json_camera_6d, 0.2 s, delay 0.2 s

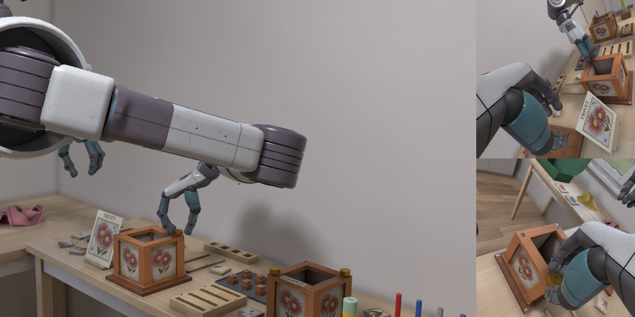R -161 190 1692, -3 98 20, -98 -7 20, 27, tips 21 34 154, 33 82 154, 9 82 154. L -468 34 1858, 15 97 17, -99 14 10, 36, tips 22 -30 153, 34 -86 155, 9 -86 154. Base. Camera 652, 2 -98 -18
{"right": {"position": [-0.161, 0.190, 1.692], "rotation": [-0.213, 0.188, -0.959, -0.977, -0.074, 0.202], "gripper": 0.027, "thumb": [0.021, 0.034, 0.154], "index": [0.033, 0.082, 0.154], "middle": [0.009, 0.082, 0.154]}, "left": {"position": [-0.468, 0.034, 1.858], "rotation": [-0.075, 0.185, -0.980, -0.985, 0.139, 0.102], "gripper": 0.036, "thumb": [0.022, -0.030, 0.153], "index": [0.034, -0.086, 0.155], "middle": [0.009, -0.086, 0.154]}, "base": [0.000, 0.000, 0.000]}

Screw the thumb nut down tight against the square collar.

{"right": {"position": [-0.162, 0.191, 1.695], "rotation": [0.572, 0.155, -0.806, -0.820, 0.071, -0.568], "gripper": 0.027, "thumb": [0.022, 0.034, 0.153], "index": [0.033, 0.082, 0.154], "middle": [0.009, 0.082, 0.154]}, "left": {"position": [-0.468, 0.035, 1.859], "rotation": [-0.075, 0.184, -0.980, -0.985, 0.139, 0.102], "gripper": 0.036, "thumb": [0.022, -0.030, 0.153], "index": [0.034, -0.086, 0.155], "middle": [0.009, -0.086, 0.154]}, "base": [0.000, 0.000, 0.000]}
